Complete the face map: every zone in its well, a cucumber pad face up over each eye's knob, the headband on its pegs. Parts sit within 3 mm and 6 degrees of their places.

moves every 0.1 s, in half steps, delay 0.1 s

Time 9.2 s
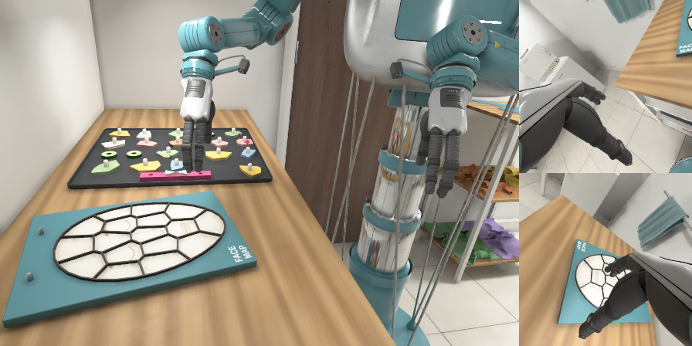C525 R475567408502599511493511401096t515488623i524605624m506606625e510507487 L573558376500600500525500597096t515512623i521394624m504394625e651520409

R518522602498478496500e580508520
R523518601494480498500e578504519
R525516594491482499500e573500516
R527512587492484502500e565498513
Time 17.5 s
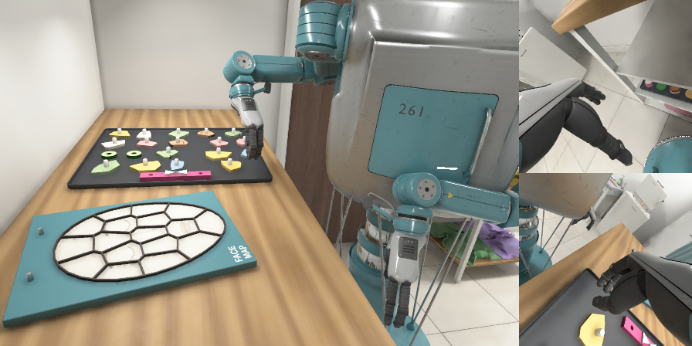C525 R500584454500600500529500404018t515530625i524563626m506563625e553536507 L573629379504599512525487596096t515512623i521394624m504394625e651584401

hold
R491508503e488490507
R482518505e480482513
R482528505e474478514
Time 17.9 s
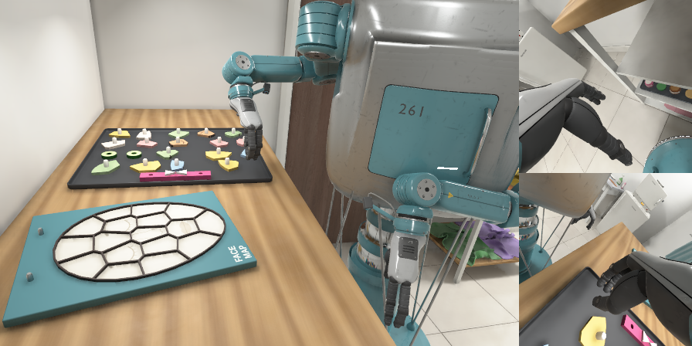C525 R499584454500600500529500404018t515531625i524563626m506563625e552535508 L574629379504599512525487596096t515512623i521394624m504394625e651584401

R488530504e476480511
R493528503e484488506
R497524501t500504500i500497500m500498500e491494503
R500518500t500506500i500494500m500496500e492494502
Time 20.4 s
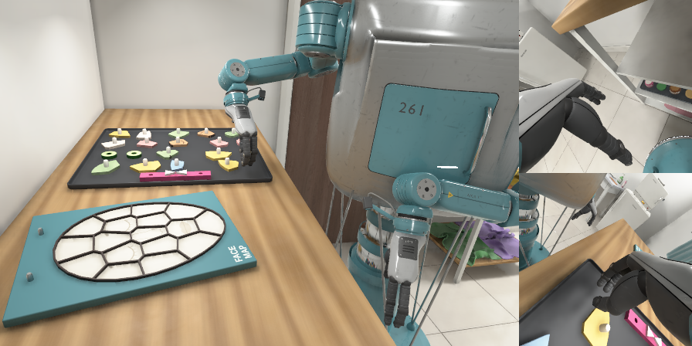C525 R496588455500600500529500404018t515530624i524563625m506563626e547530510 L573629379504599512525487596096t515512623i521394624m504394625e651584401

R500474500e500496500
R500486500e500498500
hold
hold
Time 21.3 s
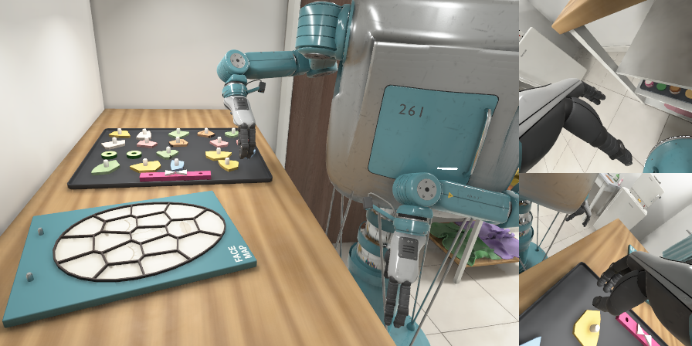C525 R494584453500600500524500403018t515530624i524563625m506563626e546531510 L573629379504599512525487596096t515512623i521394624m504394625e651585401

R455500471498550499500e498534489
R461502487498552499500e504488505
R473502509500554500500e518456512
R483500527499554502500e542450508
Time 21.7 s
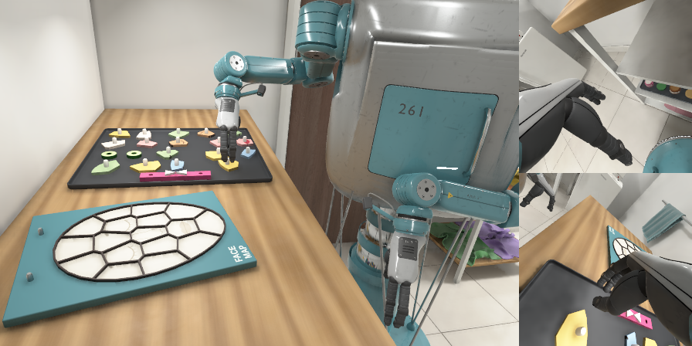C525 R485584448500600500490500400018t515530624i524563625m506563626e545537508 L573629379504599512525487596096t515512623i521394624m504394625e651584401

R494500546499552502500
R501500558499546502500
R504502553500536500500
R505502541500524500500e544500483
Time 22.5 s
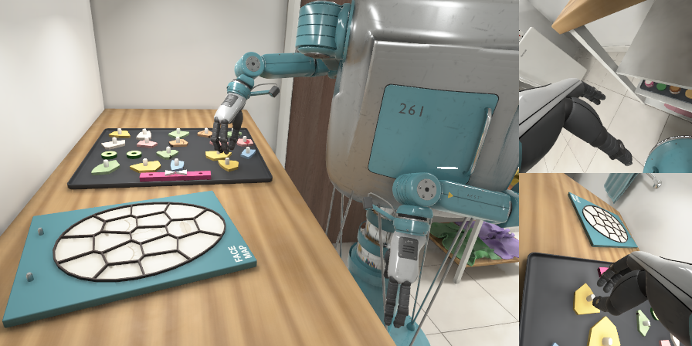C525 R484584461500600499445499416018t515530624i524563625m506563626e562529506 L574629379504599512525487596096t515512623i521394624m504394625e651584401

hold
R501514498
R500530500e493504500
R498538499e491500503
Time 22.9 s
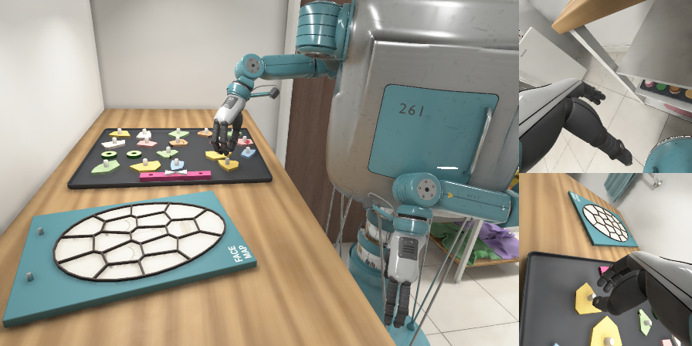C525 R484586461500600499445499417018t515530624i524563625m506563626e562530506 L574629379504599512525487596096t515512623i521394624m504394625e651584401

R498536499t500503500i500499500m500497499e491500503
R500528500t500505500i500497500m500494499e494502501
R500518500m500495500e497502501
R500508500t500504500i500496500m500496500
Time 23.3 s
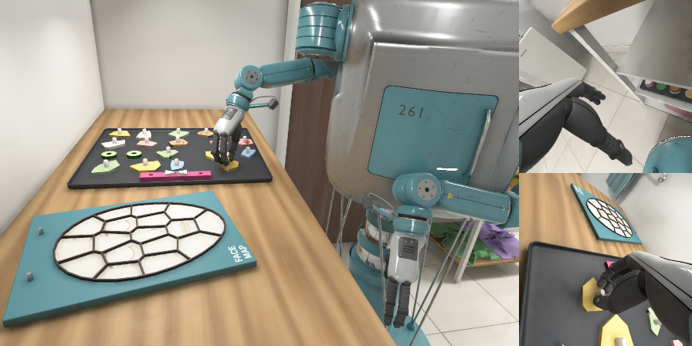C525 R484593461500600499445499417012t515533624i524562625m506559625e561530506 L573629379503599512525487596096t515512623i521394624m504394625e651585401

Rt500504500i500496500m500496500
Rt500504500m500495500
Rt500505500i500496500m500495500
Rt500506500i500496501m500501500
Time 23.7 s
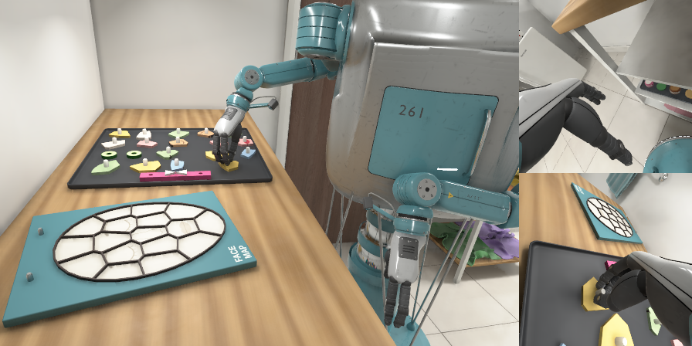C525 R484593461500600499445499417007t515535625i524558625m506556626e560530506 L574629379503599512525487596096t515512623i521394624m504394625e651585401

Rt500502499i500496500
Rt500505499i499500500m500497499
R498500499t501508497i499499498m500493498
R498484499t501510497i499498498e504502498
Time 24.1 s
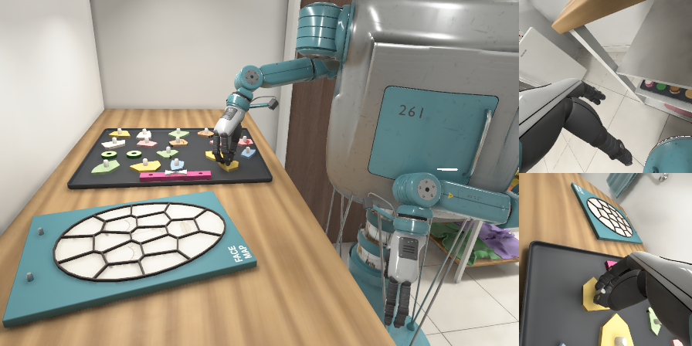C525 R484592461500600500445500416006t515535625i524556626m506556626e560530506 L574629379503599512525487596096t515512623i521394624m504394625e651585401

R487462491500498500500e492502505
R466446483500494500500t500506498m500497498e459500516
R441450469500492500500e419498526
R421464456500490500500t499505499e392522521
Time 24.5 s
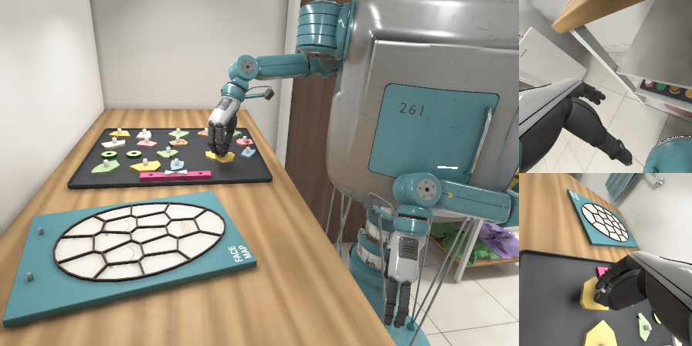C525 R479585459500600500447500415004t516537625i524557625m507554626e557530508 L574629379504599512525487596096t515512623i521394624m504394625e651584401

R410478447500488500500i499498500m499497499e377560499
R408490440499486502500e376586475
R411496435499486502500t499507498e379590455
R414500430500486500500i499497499m500496499e379568451
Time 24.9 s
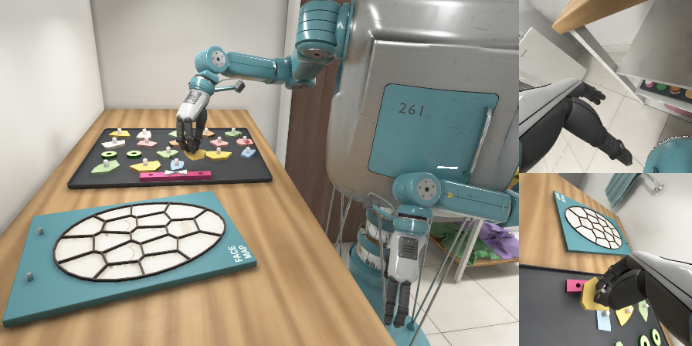C525 R461581448500600499455499410004t515537625i524557626m506555626e533540508 L573629379504599512525487596096t515512623i521394624m504394625e651584401

R420498425500484500500t500508497i499496498m500496498e382534455
R425498421502484501500
R433500416501484503500
R440500409499484502500i500497499
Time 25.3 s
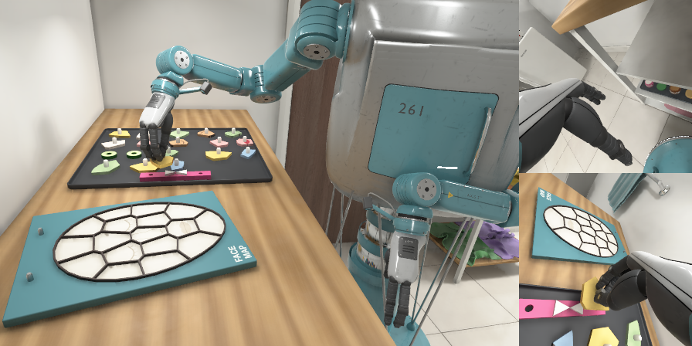C525 R444580432501600500466500406004t515537625i523556625m506554625e507549499 L573629379504599512525487596096t515512623i521394624m504394625e651584401

R447500404499484502500
R455500400500484500500
R466500397500484500500
R476498394499482502500
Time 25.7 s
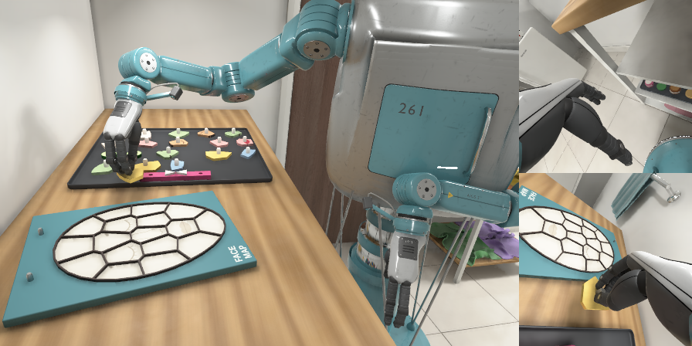C525 R434581414501600500476500403003t515537624i524557625m506554625e487546487 L573629379504599512525487596096t515512623i521394624m504394625e651584401

R484498392499482502500
R492498390499484502500
R500500388499486502500e442460432
R509500389500484500500e445448431
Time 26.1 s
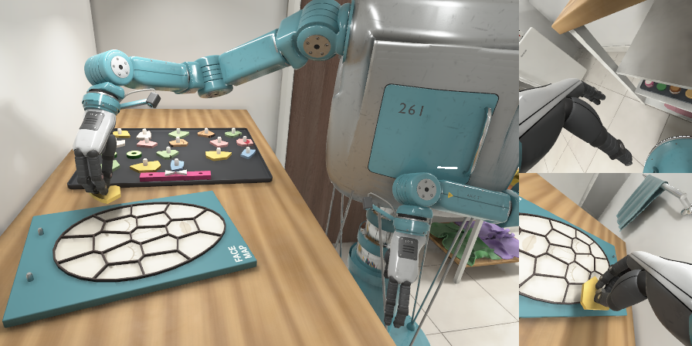C525 R430580389500600500489500401003t515537624i524557625m506554625e473541473 L573629379504599512525487596096t515512623i521394624m504394625e651584401

R513500399500486500500
R517502411497488501500
R519502422497490501500t499507498
R519506429498492499500e484482444
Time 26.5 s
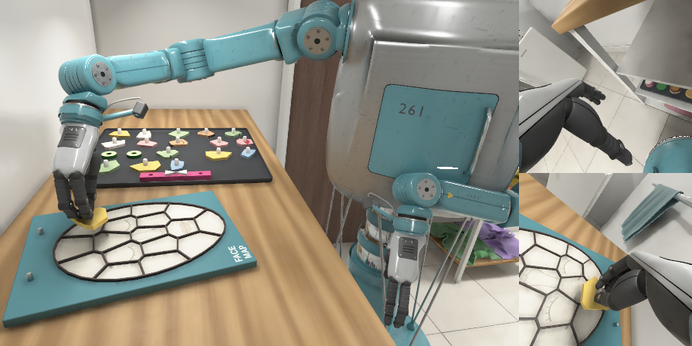C525 R433581369500600500499500400003t515537624i524557625m506554625e462530458 L573629379504599512525487596096t515512623i521394624m504394625e651584401

R519510434498492499500e496522443
R522514436498492499500e506548442
R520518446498494499500t499506498m500497499
R515520462499496502500t499505499
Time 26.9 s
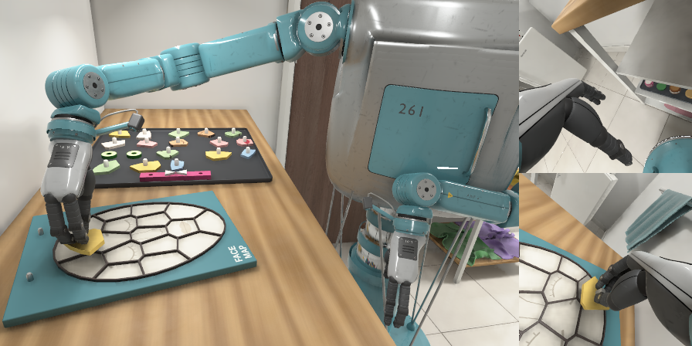C525 R436583356500600500504500400003t515537624i524557625m506554625e461532446 L573629379504599512525487596096t515512623i521394624m504394625e651584401

R507516481
R502506494500498500500
hold
hold
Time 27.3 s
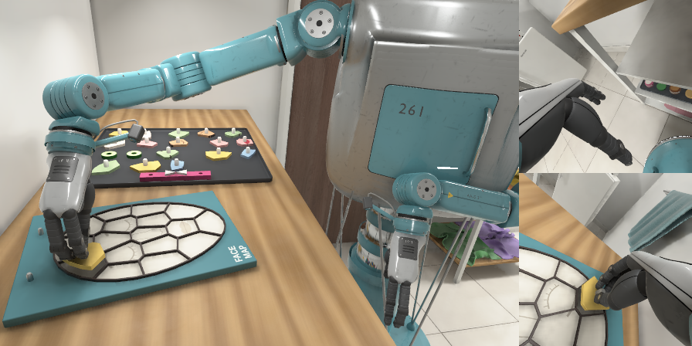C525 R438585352500600500506500400004t515537625i524556625m506554626e462537441 L573629379504599512525487596096t515512623i521394624m504394625e651584401

hold
R500502500
R499506502499500502500
R499510502
R499510502501498503500
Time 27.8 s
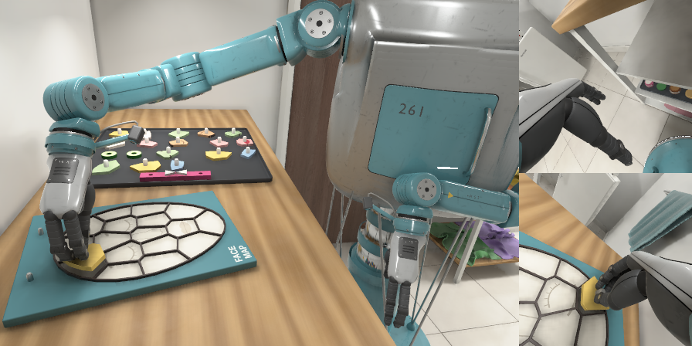C525 R438586352499600500506500400004t515537625i524556625m506554626e462537441 L573629379504599512525487596096t515512623i521394624m504394625e651584401

R499510502
R499510502
R500510500
R500510500
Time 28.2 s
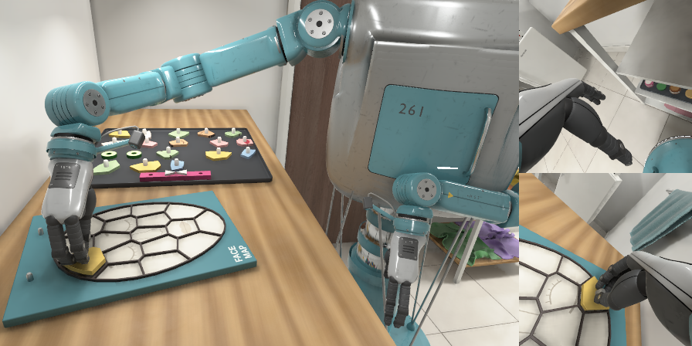C525 R437588353498600500507500400004t515537625i524556625m506554626e462538441 L574629379504599512525487596096t515512623i521394624m504394625e651584401

R500508500
hold
hold
R500498500t500505499i499498500m500498499
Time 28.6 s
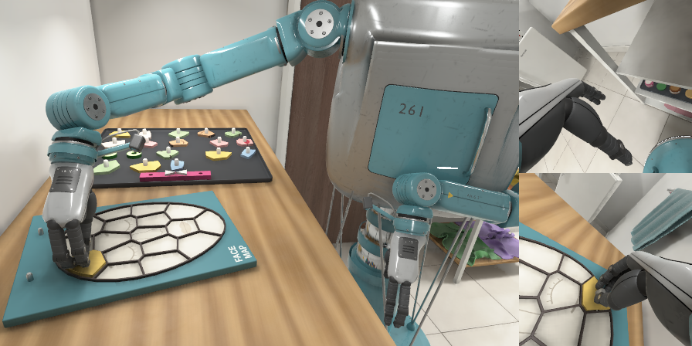C525 R437590353498600500507501400004t514537625i524556625m506554626e462538441 L573629379504599512525487596096t515512623i521394624m504394625e651584401

Rt500502500i500499500m500499500
Rt500499500i500501500m500501500
R500498500t500499500m500501500
Rt500498500i500502500m500502500
R500494500t500497500i500503500m500503500
R500478500t500495500i500506500m500507500
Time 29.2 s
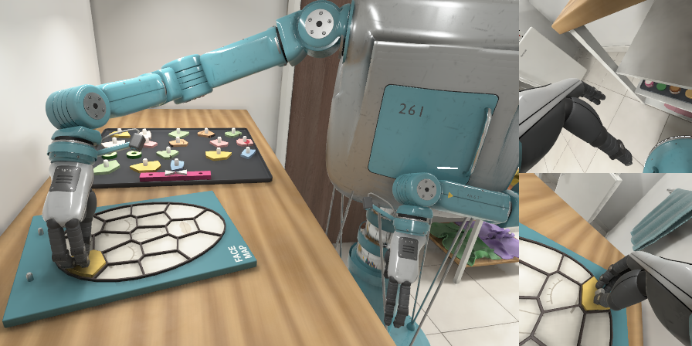C525 R437589352498600500507500400007t514535625i524558625m506556626e462538441 L573629379504599512525487596096t515512623i521394624m504394625e651584401

R499456502t500495499m500507499
R501432510t501497499i500503500
R499422523t501499499
R500442540
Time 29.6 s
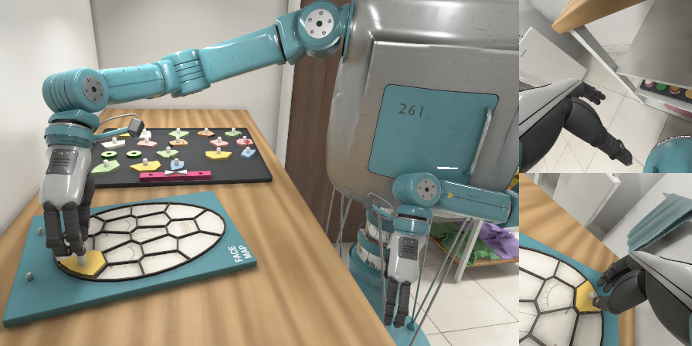C525 R437581353498600500507500400018t515530625i524563625m506563625e461534443 L573629379504599512525487596096t515512623i521394624m504394625e651584401

R501470553m500499500e494456551
R501488553m500499500e505490548
R501494546e512516541
R499500538e510520528
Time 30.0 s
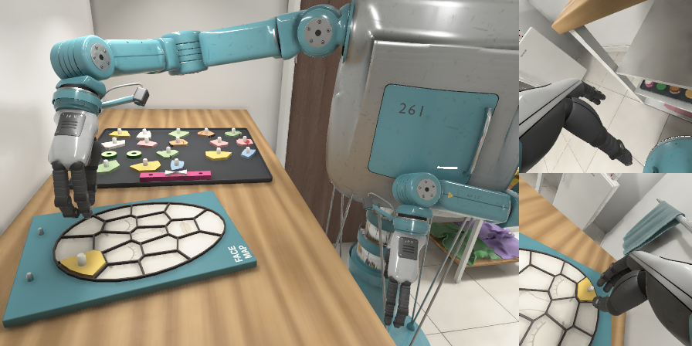C525 R438572363498600500507500400018t515530624i524563625m506563625e460526453 L573629379504599512525487596096t515512623i521394624m504394625e651584401

R499500521e506512513
hold
hold
hold
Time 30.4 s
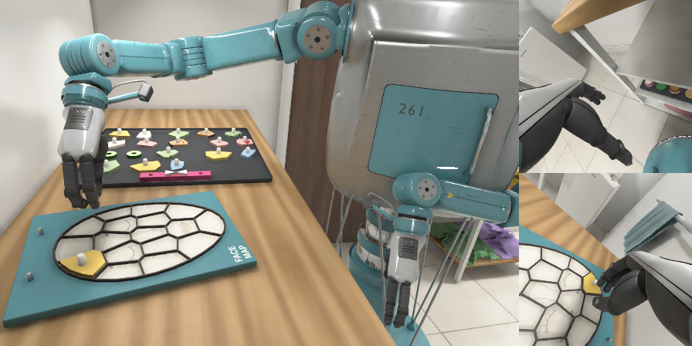C525 R438572368498600500507500400018t515530624i524563625m506563625e461529457 L574629379504599512525487596096t515512623i521394624m504394625e651584401

hold
B494497498
B482491494
B468484489
B457478486
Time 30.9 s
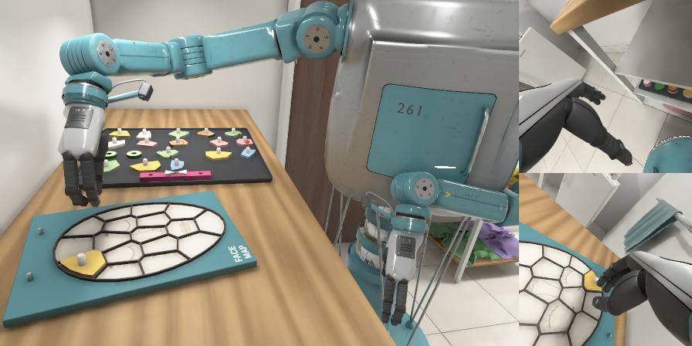C525 R437572369498600501507501400018t515530624i524563625m506563625e461529461 L573629381504599512525487596096t515512623i521394624m504394625e650584404

B453476484
B454477485
B461481487
B473486491
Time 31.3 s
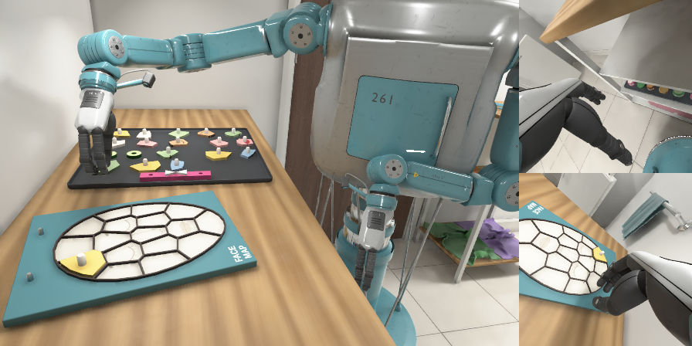C525 R429572401499600500502500400018t515530624i524563625m506563625e457529489 L565629406504599512530487595096t515512623i521394624m504394625e644584423

L501500498502500501500 B488493496
L500502496
hold
hold
